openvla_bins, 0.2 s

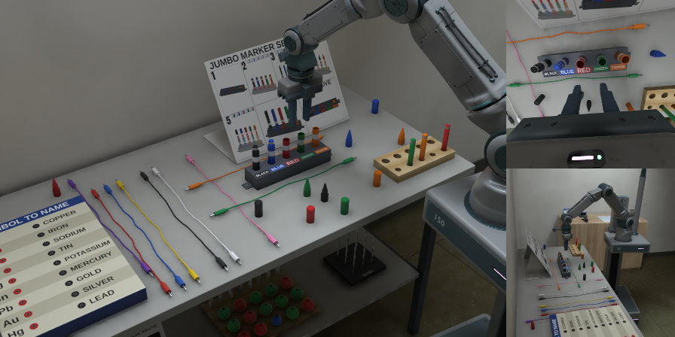R 123 -134 1717, 2 82 57, 85 -32 42, 32. Base. Camera 1055, -2 -82 -58

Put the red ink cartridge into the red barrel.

164 127 134 128 128 128 74 128 128 128
